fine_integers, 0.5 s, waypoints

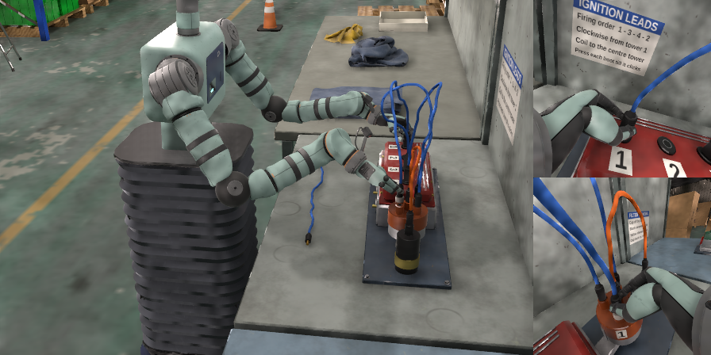R 614 -229 962, 73 27 -62, 35 -94 0, 2, tips 13 29 104, 13 50 105, 6 38 52. L 637 129 951, 38 -80 -47, -90 -43 0, 6, tips 16 -27 104, 13 -54 105, 5 -38 53. Base. Camera 573 -1705 1729, -18 88 -45, 98 18 -4
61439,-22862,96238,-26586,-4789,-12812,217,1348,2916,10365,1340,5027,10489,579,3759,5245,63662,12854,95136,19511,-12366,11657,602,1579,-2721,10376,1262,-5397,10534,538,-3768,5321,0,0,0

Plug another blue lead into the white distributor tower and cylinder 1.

61435,-22872,96287,-26570,-4787,-12845,439,1345,2803,10370,1457,5207,10554,572,3769,5273,63655,12869,95155,19496,-12345,11646,835,1576,-2611,10381,1333,-5593,10593,531,-3682,5319,3,-22,0
